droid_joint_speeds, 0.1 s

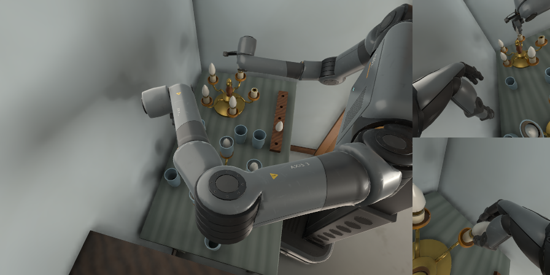R joints 16 19 -13 84 -15 -90 82, 580 -365 179, 0 0 -100, 37 -93 0, 26, tips 17 25 123, 25 68 125, 6 67 124, -13 41 57. L joints 88 68 -94 102 102 -35 -4, 630 137 364, 0 0 -100, -62 78 0, 76, tips 16 0 124, 28 -93 125, 6 -93 125, -13 -40 67. Torso joints 849. Base. Camera 252 499 1018, 30 -42 -86, -89 -46 -8

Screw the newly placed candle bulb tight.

[0.39, -0.25, 0.17, -0.56, -0.18, -0.47, 0.68, 0.88, 0.007, 0.011, -0.001, 0.000, 0.000, 0.000, 0.000, 0.000, 0.000, 0.000, 0.000, 0.000, 0.00, 0.00, 0.00, 0.00, -0.01, 0.00, 0.01, 0.21, 0.000, 0.000, 0.000, 0.000, 0.000, 0.000, 0.000, 0.000, 0.000, 0.000, 0.000, 0.000, 0.000, 0.000, 0.000, 0.00]
